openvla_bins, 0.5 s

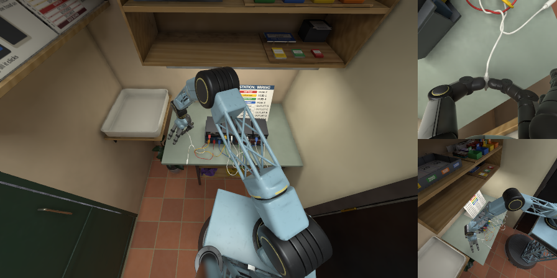R -177 -55 1122, 1 55 83, -72 58 -38, 3, tips 0 -16 159, 30 125 156, 0 11 161, -30 126 155. Base. Camera 999, 0 -55 -83

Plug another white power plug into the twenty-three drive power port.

137 138 114 126 130 137 0 128 128 128 128 128 128 128 128 128 128 128 128 128 128 128
